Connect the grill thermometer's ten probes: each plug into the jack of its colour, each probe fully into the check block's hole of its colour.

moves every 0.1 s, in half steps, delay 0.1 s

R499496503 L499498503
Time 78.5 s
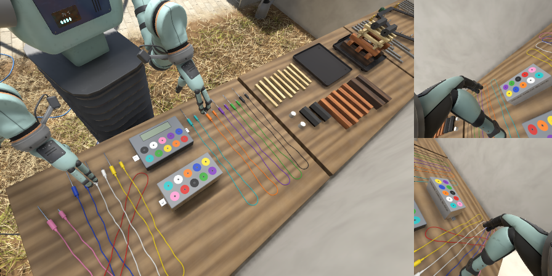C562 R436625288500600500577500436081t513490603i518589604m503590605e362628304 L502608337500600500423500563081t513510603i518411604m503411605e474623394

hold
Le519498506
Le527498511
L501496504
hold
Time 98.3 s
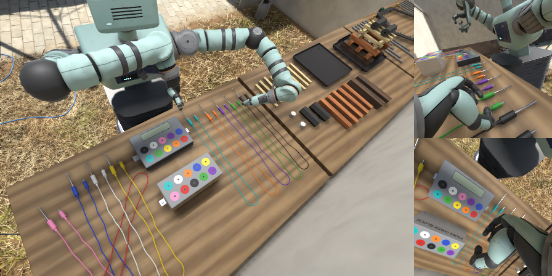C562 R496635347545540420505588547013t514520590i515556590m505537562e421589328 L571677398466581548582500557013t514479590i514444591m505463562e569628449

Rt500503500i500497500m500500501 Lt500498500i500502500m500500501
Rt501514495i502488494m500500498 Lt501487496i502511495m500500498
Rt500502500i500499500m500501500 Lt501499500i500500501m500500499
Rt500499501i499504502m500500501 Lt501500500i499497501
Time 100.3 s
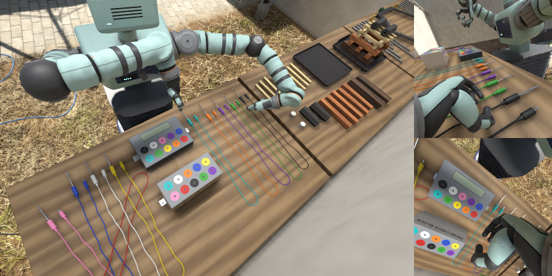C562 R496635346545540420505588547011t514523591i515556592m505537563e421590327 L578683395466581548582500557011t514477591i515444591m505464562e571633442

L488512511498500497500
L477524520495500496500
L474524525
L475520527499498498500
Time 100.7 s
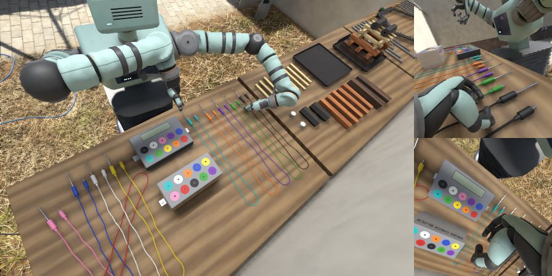C562 R496635346545540420505588547011t514523591i515556592m505537563e421590327 L576687398468582547582500557011t514477591i515444591m505464562e570633446

L480510523499498498500
L484500518
L485496517
L485498517
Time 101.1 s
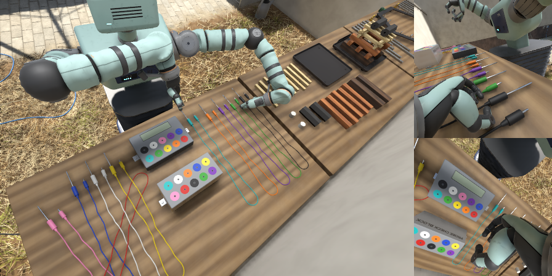C562 R496635346545540420505588547011t514523591i515556592m505537563e421590327 L572689403468583546582500557010t514477591i515444591m505464562e569631451

L487502516
L489504512
L493504507
hold
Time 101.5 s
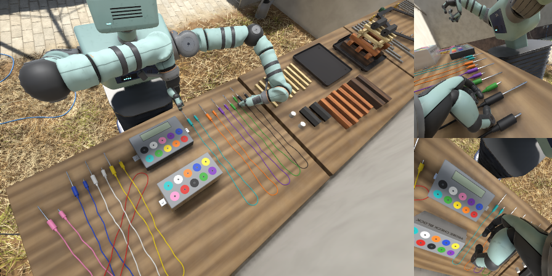C562 R496635346545540420505588547011t514523591i515556592m505537563e421590327 L570689405468583546582500557010t515476590i515445591m505464562e568629454

hold
R498496501 L508484487501498502500i499500501
L519466470504494502500
L521460464504494502500
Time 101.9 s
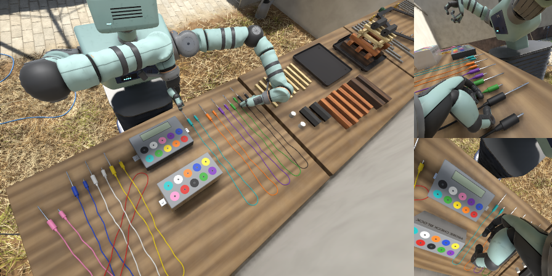C562 R496635346545540420505588547011t514523591i515556592m505537563e421590327 L572687403467582546581500558010t514477591i514444592m505464562e569629453

L516466470504496502500
L508478483
hold
hold
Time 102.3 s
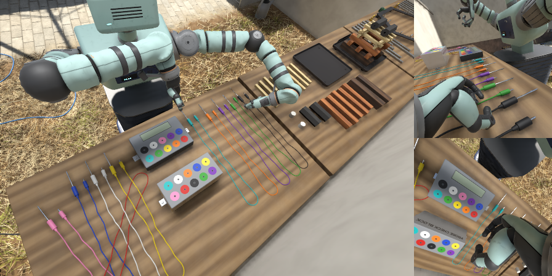C562 R496635346545540420505588547011t514523591i515556592m505537563e421590327 L575682398464581547580500561011t514477591i514444592m505464562e570631448

hold
L486514512496500498500
L477528520492500496500
L474528525
L475522527
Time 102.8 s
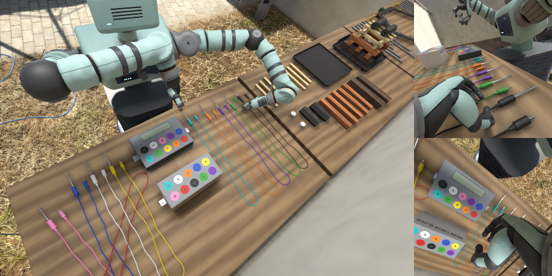C562 R496635346545540420505588547011t514523591i515556592m505537563e421590327 L573686400466582545580500561011t514477591i514444592m505464562e569630451

L479512522
L484502518
L487500516
L490504514
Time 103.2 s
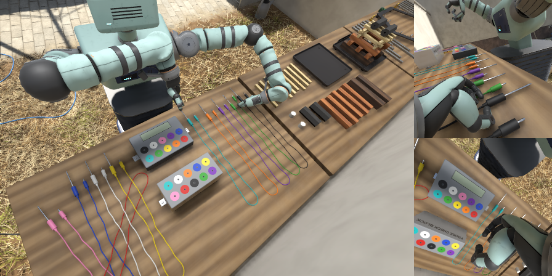C562 R496635346545540420505588547011t514523591i515556592m505537563e421590327 L569689405466583544580500561010t514477591i514444592m505464562e568628455

L492504510
L495504506500502500500i500499500
hold
L497502502500500500500
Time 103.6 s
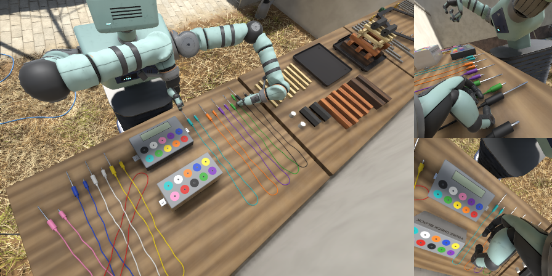C562 R496635346545540420505588547011t514523591i515556592m505537563e421590327 L568689406466583544580500560010t515476590i515445591m505464562e568627457

L497502502
L498500501
L507484488501496502500i499499501
L515468475504494502500t499502501
L517462472504494502500t500501500
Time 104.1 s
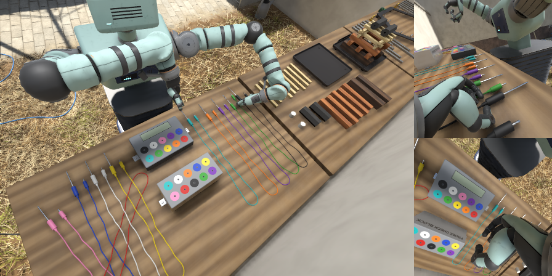C562 R496635346545540420505588547011t514523591i515556592m505537563e421590327 L569688405465583544579500561010t515476590i514444591m505464562e568627456

L515464475502496503500
L507476486i500501500
hold
hold
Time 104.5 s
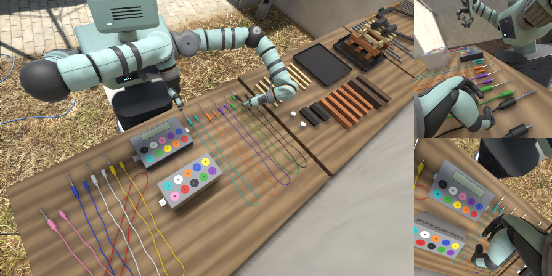C562 R496635346545540420505588547011t514523591i515556592m505537563e421590327 L572682400462581545577501563011t514477591i514444592m505464562e569629452

hold
L486514512498500497500
L474530522497502495500
L469530529497502495500
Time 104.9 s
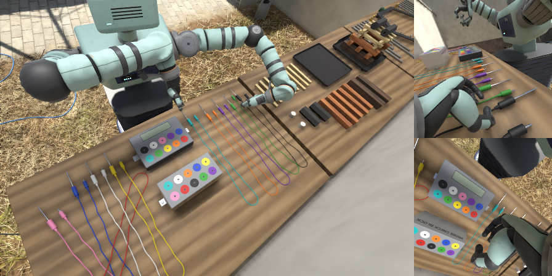C562 R496635346545540420505588547011t514523591i515556592m505537563e421590327 L571685402464582544577500563011t514477590i514444592m505464562e569629453

L471524529
L479514522
L487506516
L492506510i500499501
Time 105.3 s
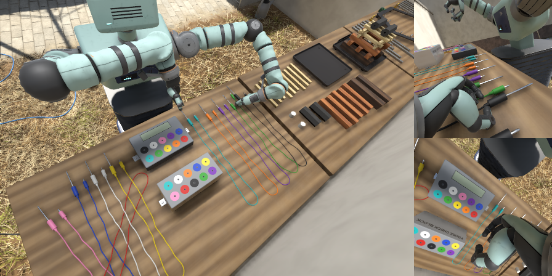C562 R496635346545540420505588547011t514523591i515556592m505537563e421589327 L566689407465583543578500563010t514477590i515446590m505464562e567626458

hold
L496504505t500499500i500498502
Li499497502
Li499497503
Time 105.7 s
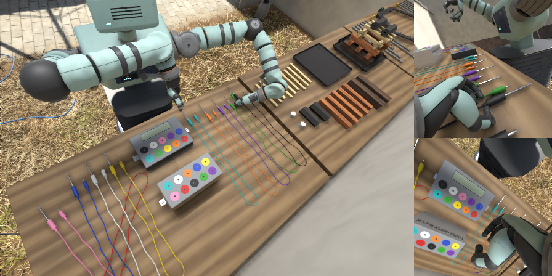C562 R496635346545540420505588547011t514523591i515556592m505537563e421590327 L565689407465583543578500563010t515477590i515446590m505464562e567625459

Lt499500501
L498500501i499497503
L508486490503502501500
L516470477505502504500i499496503
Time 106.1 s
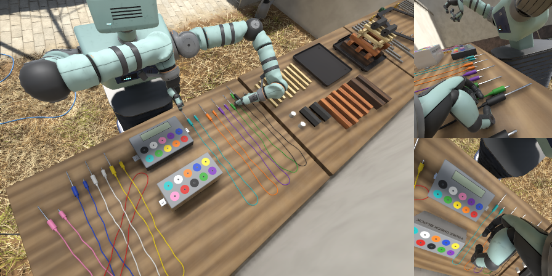C562 R496635346545540420505588547011t514523591i515556592m505537563e421590327 L566689407465583543578500563010t514477591i515445591m505464562e567625459

L517462472505502504500i500499501
L515464475503502501500i500501499
L505478487
L498490497
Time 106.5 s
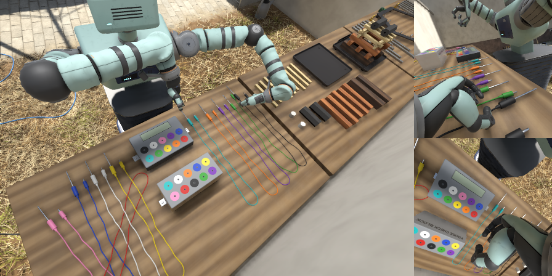C562 R496635346545540420505588547011t514523591i515556592m505537563e421590327 L570682402464581546579500562011t514477591i514443593m505464562e568628454

Li500501499
hold
L498500504
L490512517499500498500
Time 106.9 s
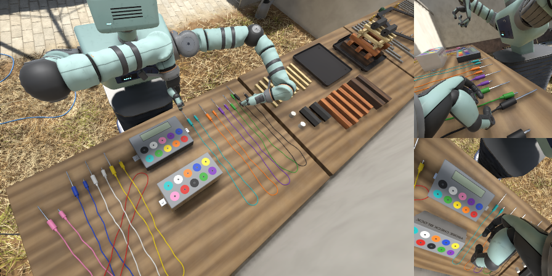C562 R496635346545540420505588547011t514523591i515556592m505537563e421590327 L570682401464581546579500562011t514477591i514444592m505464562e569628453

L480524531495500496500
L476526536
L476522533
L480514523
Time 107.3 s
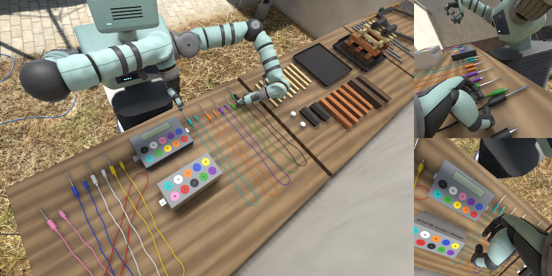C562 R496635346545540420505588547011t514523591i515556592m505537563e421590327 L566688408465583544579500562011t514477591i514444592m505464562e567625458

L486508515
L491504508
hold
Li500499502
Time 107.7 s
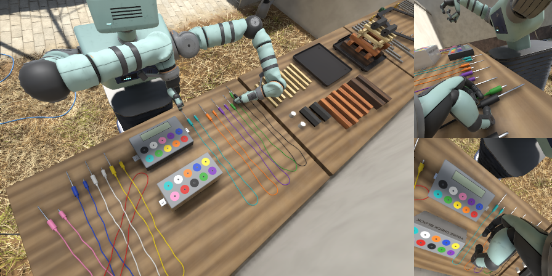C562 R496635346545540420505588547011t514523591i515556592m505537563e421590327 L564689410465583544579500562010t514477591i515445590m505464562e566623460

hold
Lt501498500i500501502
Lt501496500i500504501
Lt500495500
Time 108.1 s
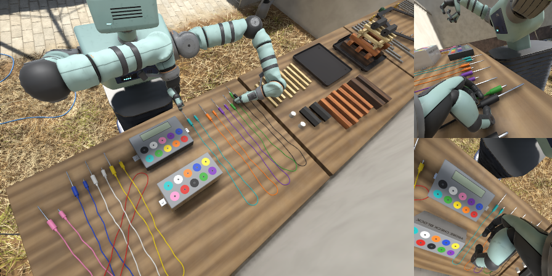C562 R496635346545540420505588547011t514523591i515556592m505537563e421590327 L564689410465583544579500562009t514476591i515446591m505464562e566623460

Li500500501
Lt500500499i500501500
Lt501495497i501506498m500500498
Lt501489493i502512494m500500497
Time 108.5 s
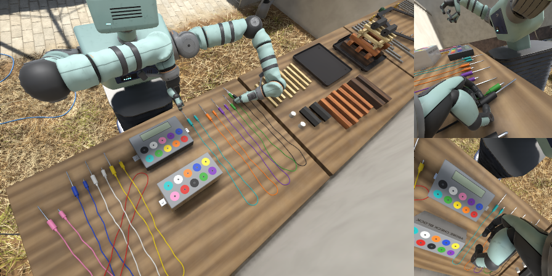C562 R496635346545540420505588547011t514523591i515556592m505537563e421590328 L564689410465583544579500562005t515473591i515447591m505464562e566623460

Lt502484491i503516492
L500498500i503515492m500500497
L502476489498502501500t502486493m500500497
L501452473494502502500i503515492
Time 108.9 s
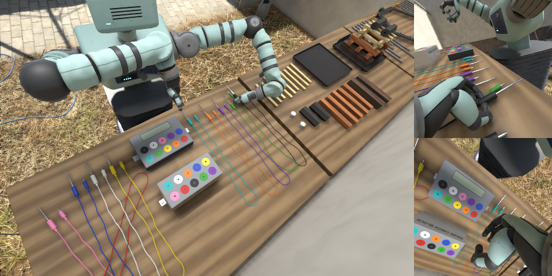C562 R496635346545540420505588547011t514523591i515556592m505537563e421590328 L564689410465583544579500562001t515470589i515450590m505464559e566624460

L490438442483506507500t502487494i503513493m500500497
L479434415470510513500t502492496i502510495
L473436403461512514500t501494498i501507497m500500498
L469440400456510513500t502492496i502509496m500500498
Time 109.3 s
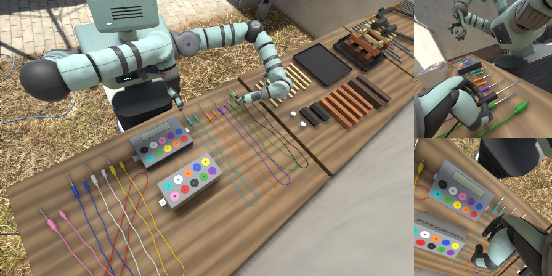C562 R496635346545540420505588547011t514523591i515556592m505537563e421590327 L562676394462587532582516555001t515470589i515450591m505463555e568625456

L466442400453508513500t501490495i502510495e512522451
L463442399451506509500t502488493i503512493m500499498
L460444399448502506500t502486493i502514492
L460446399448500502500t502485492i503515491
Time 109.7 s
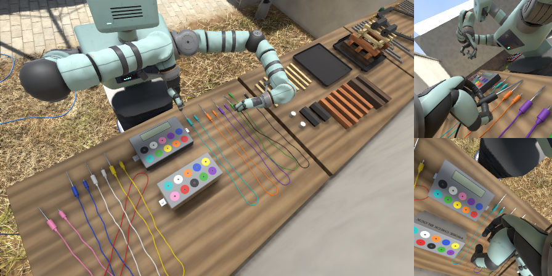C562 R496635346545540420505588547011t514523591i515556592m505537563e421589328 L554664371456590503583539540002t514470589i515450591m505463553e570630446

L460448399450496498500
L458450398449494493500t503484491i503516490
L456450399451494488500
L456450399452492482500
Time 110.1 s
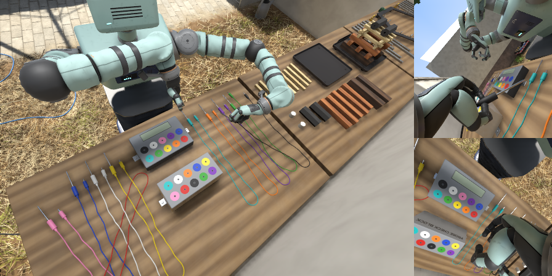C562 R496635346545540420505588547011t514523591i515556592m505537563e421589328 L546653347459586469584549524001t514470589i515450591m505462553e571635436

L453452399453490477500
L450454398456490472500
L448456398460490466500
L448458398463490463500
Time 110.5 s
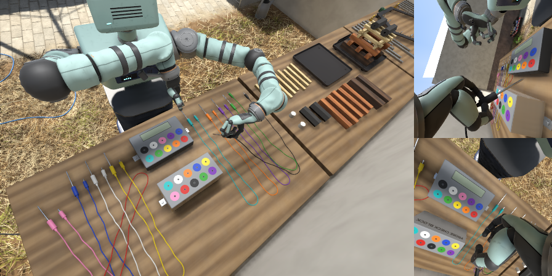C562 R496635346545540420505588547011t514523591i515556592m505537563e421589328 L536643324477577440591539514002t514470589i515450591m505462553e569636423

L444460400463492460500
L440464401467496459500
L434472402474496458500
L429484410477496460500
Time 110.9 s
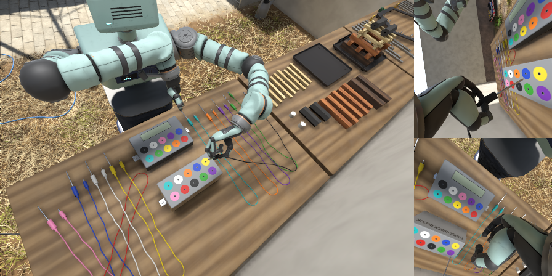C562 R496635346545540420505588547011t514523591i515556592m505537563e421589328 L524635300500563422598514511002t514470589i515450591m505462553e564631405

L437504446484498472500
L450520480492500484500
L469524497494500492500t503485492i503514492
L482520502t502490495i502510495m500499499
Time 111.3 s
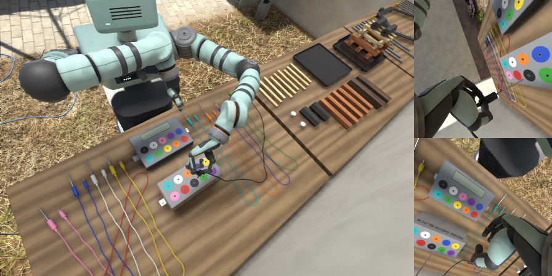C562 R496635346545540420505588547011t514523591i515556592m505537563e421589328 L513636290511554417599497511001t514470589i515450591m505462553e557627394

L489514502t501493497i501507497
L494510502
L497506502
L498504501m500501501
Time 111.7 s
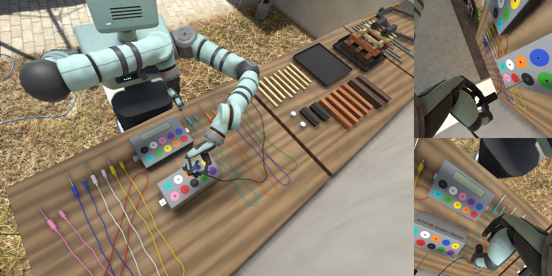C562 R496635346545540420505588547011t514523591i515556592m505537563e421589328 L511640290511553416599497511003t514471589i515450591m505462552e557629393

hold
L497498502
hold
hold
hold
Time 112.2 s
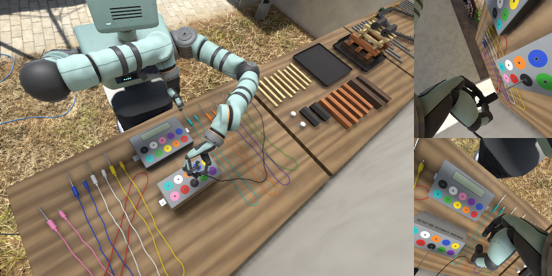C562 R496635346545540420505588547011t514523591i515556592m505537563e421589328 L511641290511553416599497511002t514471590i515450591m505463553e557629393

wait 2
L497498499
L498500497
L497504495
L497504495
L496502498
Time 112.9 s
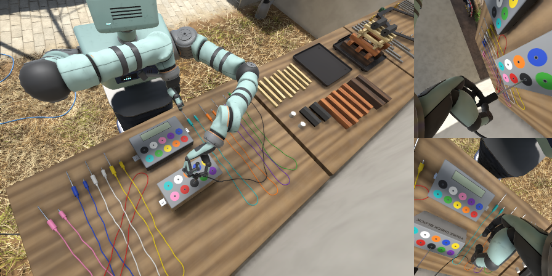C562 R496635346545540420505588547011t514523591i515556592m505537563e421589328 L511641289511553416599497511002t514471590i515450591m505463553e556630393

L497500502
L498502504
L498504501
L498506501
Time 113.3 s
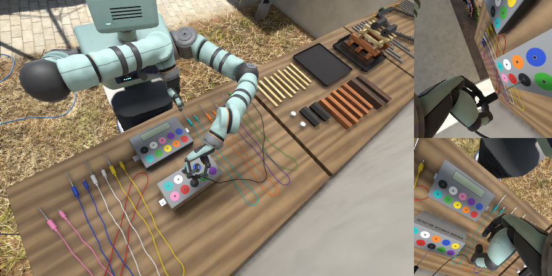C562 R496635346545540420505588547011t514523591i515556592m505537563e421589328 L511643289511553416599497511002t514471590i515450591m505463553e556630393

L497506502
hold
hold
hold
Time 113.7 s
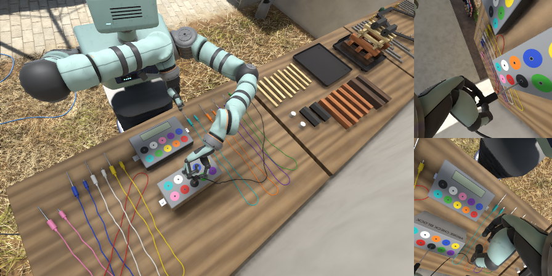C562 R496635346545540420505588547011t514523591i515556592m505537563e421589328 L511644289511553416599496511002t514471590i515450591m505463553e556631393

L498502504t502490496i502510495
L499512506t502490495i502511494
L499518506t502489495
L498520504
L497518502
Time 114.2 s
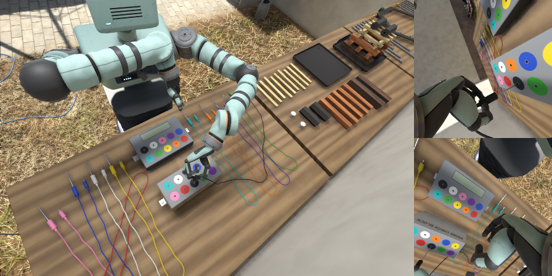C562 R496635346545540420505588547011t514523591i515556592m505537563e421589328 L511647289511553416599497511002t514471589i515450591m505463553e557633393

L496512501t502487494i503513493
L497508499t502484492i503515491
L497510499501500497500t503482490i504517489
L497512499t504480488i505519487
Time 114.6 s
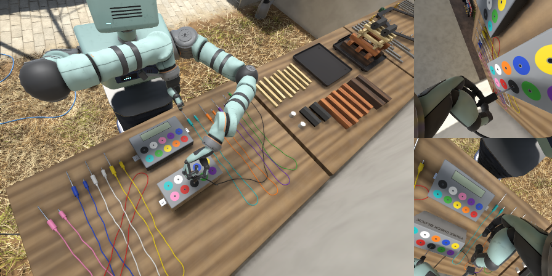C562 R496635347545540420505588547011t514523591i515556592m505537563e421589328 L511650290511553416599497511002t514471589i515450591m505463553e557634394

L497512499t505478486i505521485
L497518499i505521484
L497524499t504477485
L497536499500498500500
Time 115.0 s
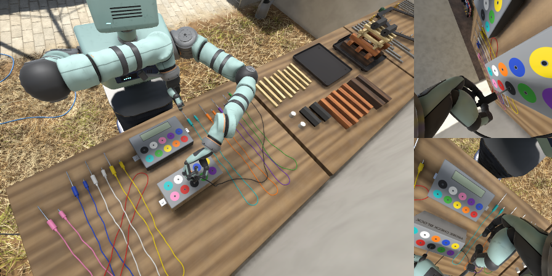C562 R496635346545540420505588547011t514523591i515556592m505537563e421589328 L511652290512553416599496511001t514470589i515450591m505463553e557635394

L497542499
L497538499
L497532499
L496526501499500498500
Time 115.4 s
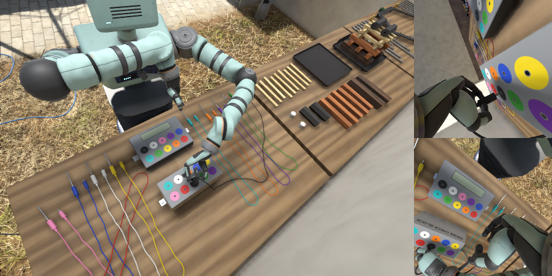C562 R496635347545540420505588547011t514523591i515556592m505537563e421590327 L511658290512553416599497512001t513470589i515450591m505463553e558639395

L496524501
L496524501
L496520501
L496522501
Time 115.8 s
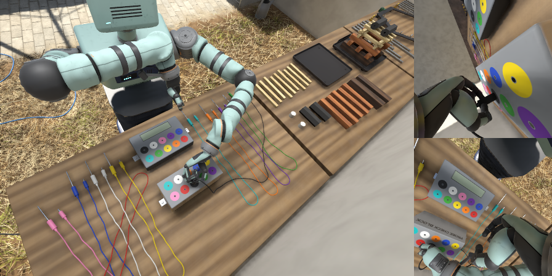C562 R496635347545540420505588547011t514523591i515556592m505537563e421589328 L511661290512551415599497512001t513470589i515450591m505463553e558641395

hold
hold
hold
L496508498500498500500t505483490i504518488
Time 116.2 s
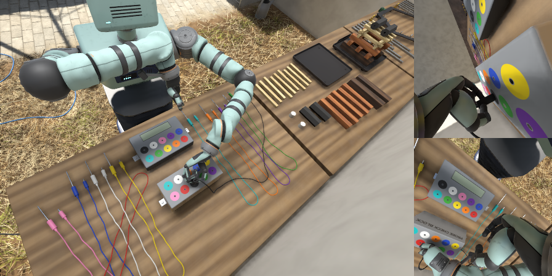C562 R496635347545540420505588547011t514523591i515556592m505537563e421590327 L511661290512551415599497512001t511470589i515450591m505463553e558641395

L494500499497498499500t502494497i501507497
L496498501t500501500i500499500
L497496502t500501500
L496482515499498498500t500501500i500498500
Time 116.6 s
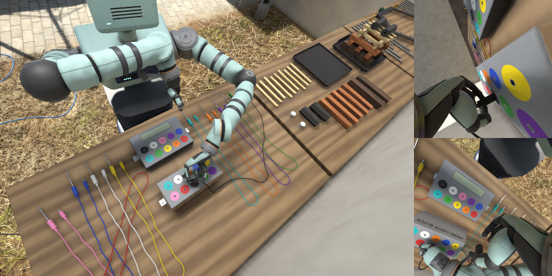C562 R496635346545540420505588547011t514523591i515556592m505537563e421590327 L511661290512550415599498513004t511472589i515449591m505463553e558641396

L500468536502498499500t500502500i500498500
L521474566512496504500t499503500i499496500
L543492592525494512500t501503501m500501504
L554506601538490517500t502502501m500501506
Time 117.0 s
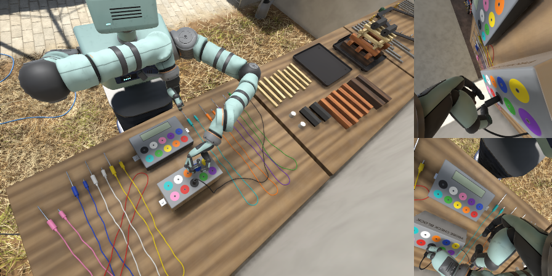C562 R496635346545540420505588547011t514523591i515556592m505537563e421589328 L515657301514556418599499516008t511474589i515446592m505463553e562637402

L560516599547488519500t503502501i500499500m500501507
L560518595553486522500m500500505
L558520593557486524500m500500504
L556520590556486525500
